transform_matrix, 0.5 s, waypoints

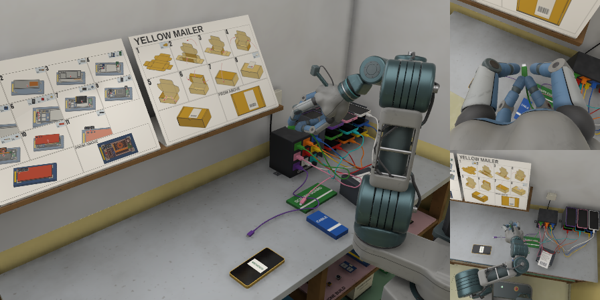R -30 -514 324, 29 -67 -69, -84 16 -51, 17, tips 0 -26 157, 26 0 157, 0 9 156, -9 0 156. Base. Camera 877 217 854, -57 -67 -47, -75 66 -1
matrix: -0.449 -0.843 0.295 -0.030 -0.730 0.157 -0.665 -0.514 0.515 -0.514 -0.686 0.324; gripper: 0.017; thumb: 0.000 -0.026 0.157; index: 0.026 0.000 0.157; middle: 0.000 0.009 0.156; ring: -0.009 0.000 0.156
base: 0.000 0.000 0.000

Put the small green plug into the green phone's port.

matrix: -0.523 -0.822 0.228 -0.047 -0.677 0.238 -0.696 -0.514 0.518 -0.518 -0.681 0.340; gripper: 0.002; index: 0.027 0.000 0.157; middle: 0.000 -0.009 0.144; ring: 0.009 0.000 0.144
